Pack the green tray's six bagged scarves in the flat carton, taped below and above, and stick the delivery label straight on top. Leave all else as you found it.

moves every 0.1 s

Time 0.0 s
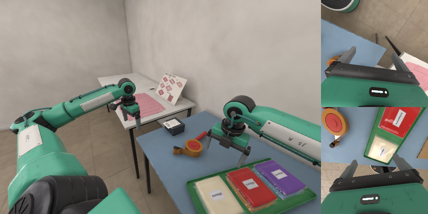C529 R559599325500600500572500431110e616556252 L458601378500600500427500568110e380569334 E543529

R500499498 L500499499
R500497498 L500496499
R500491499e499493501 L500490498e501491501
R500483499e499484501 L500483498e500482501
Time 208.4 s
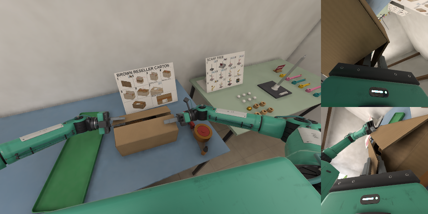C549 R502633338403512480496574567018e629597299 L450633339597512519497425566018e348588258 E489549

R503504504502501499503 L497505496498501501504
R503503503498502497500 L497504497501501503500
R503502502495503496518 L497502499504501504516
R503499499496502497500 L498500501504501503500
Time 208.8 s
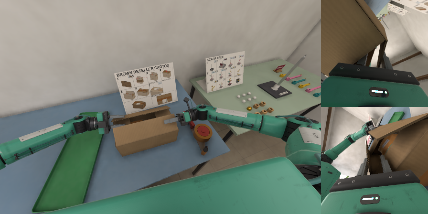C549 R503632338403513481498577563038e629596299 L449633339597513519498422563039e348588258 E489549

R503498498498502498517 L499498502502501502515
R503494495501501499500 L498493505499501501500
R505493495504500500518 L496493504496500500517
R510487493506499501500 L492487506494499499500
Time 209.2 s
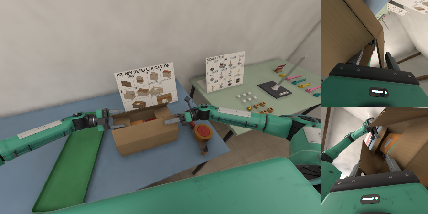C549 R504629335403514481498575566070e631594297 L449629341597514518498424566069e348586258 E489549

R516486495508500501509 L486485505492499499509
R525486496507500501500 L474486503492499499500
R535488499506499502503 L465489498494499499503
R544491502505499501500 L457492494496500499500
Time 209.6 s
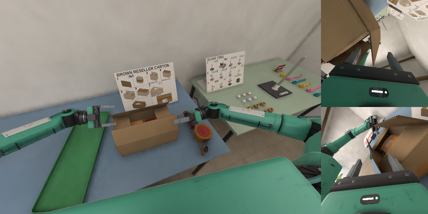C549 R516624334403514482496568573081e638588291 L437624341597514518496432573081e345581255 E489549

R545493505503499501500 L455493493497500499500e491487485
R529496504 L471495495
L490498498
R500500500500500500500
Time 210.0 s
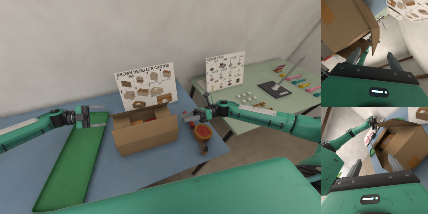C549 R526623336403514482496567574081e643583286 L426623340597514518496434575081e342577250 E489549

hold
hold
hold
hold
L501500500
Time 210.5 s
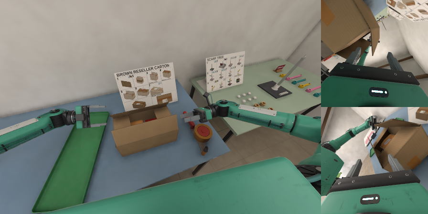C549 R526623336403514482496567574081e643583286 L426623340597514518496434575081e342577250 E489549

hold
hold
hold
R503493526506507501479 L501496503510506510529
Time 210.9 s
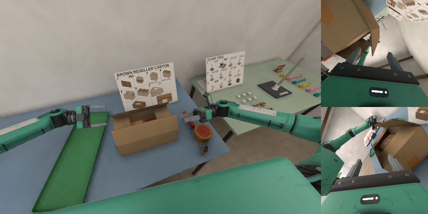C549 R526622337402514483496566575081e643583286 L427623341597515517498432574083e342577251 E489549

R506486554511515503500 L502493507520511519500
R507484566514520503500 L503491511523513523500
R507484567515523503500 L503490512523514523500
R508484567517527501500 L502486515524514523500
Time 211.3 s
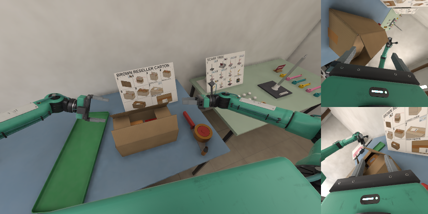C549 R529615365402510516519549585060e641585287 L427619346590543508535417543110e343570257 E489549

R509488566519531499500 L503482519524513523500
R510502562517534494500 L503477524524512522500e509472525
R512517557512535489500 L504474529524512522500e511470526
R512526552508534483500 L504470534525512523500e513472526
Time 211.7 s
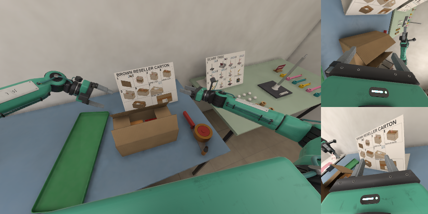C549 R534618391422513561562526574060e638593288 L429609358573567513567426503110e347558266 E489549

R512527547504532478500e491505510 L505468535524511522500e515472525
R510523538500525476500e485481535 L508471529522510520500
R508524528494518475500e486470541 L511477521519509518500
R510519526492514475500e483470539 L516483512517510517500
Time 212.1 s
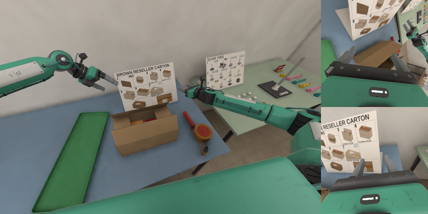C549 R538628407455536582588500548060e632589300 L433598370555579526583452471110e353547275 E489549

R508520520487507474500e479475536 L526495495514514516500
R506519517483502474500e476473536 L534505482513517516500
R504517513479496478500e475469535 L536510476511517514500
R503514511477492483500e474473531 L535510476510516512500
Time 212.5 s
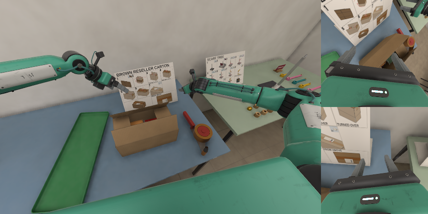C549 R541637415473568568584483551060e623577314 L447600363543585530580479444110e357541280 E489549

R503513510475489487500e472490525 L535511475509516511500
R501513508473486492500e468505522 L537511474510517511500
R499512506474484497500 L537510475510516510500
R498505502483489500500 L523507483506510506500
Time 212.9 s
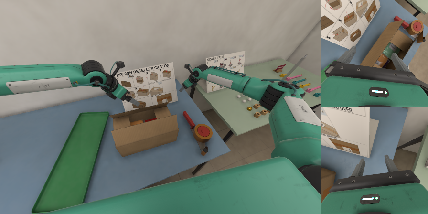C549 R542643419470590532571498571060e610576324 L462605353537587533566500425110e363537286 E489549

L508501493
hold
hold
hold
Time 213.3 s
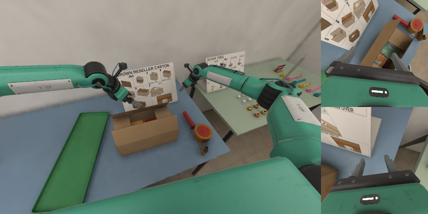C549 R542642419469590530570500572060e609576325 L463605352537587533565500424110e364537287 E489549

hold
R500500500 L499500500
R500500500
L499500499
hold
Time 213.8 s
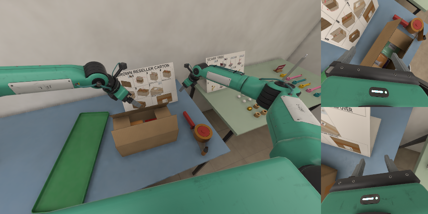C549 R542643419469590530570500572060e608576325 L463605352537587533565500424110e364537287 E489549

hold
hold
B499503498
B496510491
B493521482
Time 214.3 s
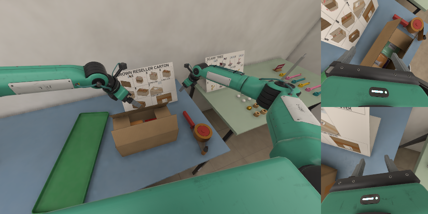C549 R541643419469590530570500572060e608576324 L462606352537587532565500424110e363537286 E489549

B489532474
B486542466
B484549459
B482556453
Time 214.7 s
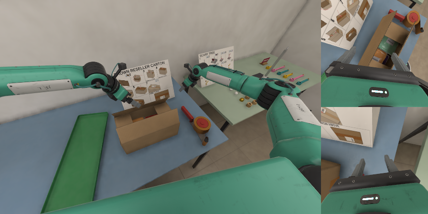C549 R541642419469590530570500572060e608576325 L462605352537587533565500424110e363537286 E489549

R500500499 B481560450
B480562448
B480562448
L499499499 B481560450
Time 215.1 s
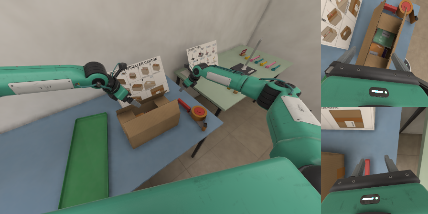C549 R542643419469590530570500572060e608576325 L463605353537587533565500424110e364537287 E489549

B482556454
B484549459
B486541466
B489532474
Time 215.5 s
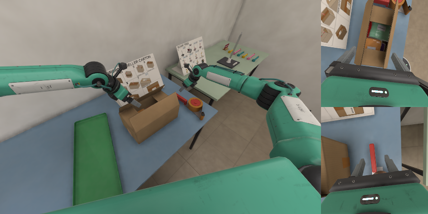C549 R542643419470590530570500572060e609576326 L463605353538587533565500424110e365537287 E489549

B493521482
B497509491
hold
hold
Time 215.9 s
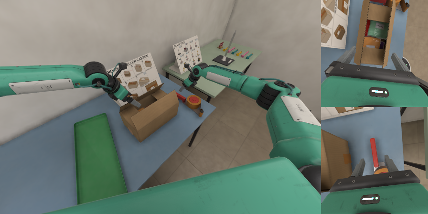C549 R542643419469590530570500572060e609576325 L463605353538587533565500424110e365537287 E489549

hold
hold
hold
hold
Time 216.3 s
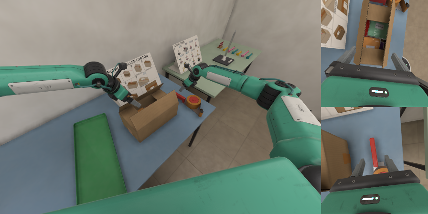C549 R542643419469590530570500572060e609576325 L463605352537587533565500424110e364537287 E489549

hold
R500514498
R500529496
R500536495500501500500
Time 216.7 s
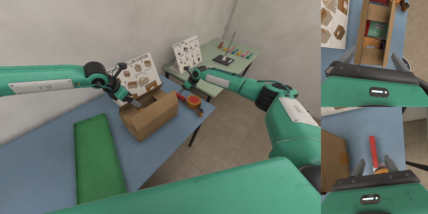C549 R542649418469590530570500572060e607579325 L463605353537587533565500424110e364537287 E489549

R500534495
R500529496
R500521498
R500516499e491506503
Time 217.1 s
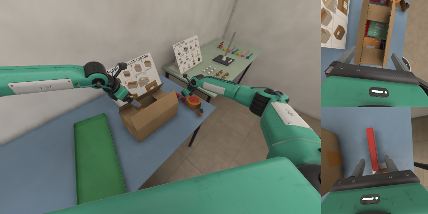C549 R542662417470590530570500571060e605585324 L463605352537587533565500424110e364537287 E489549

R499516498
R499515499
R500514499
R500508499
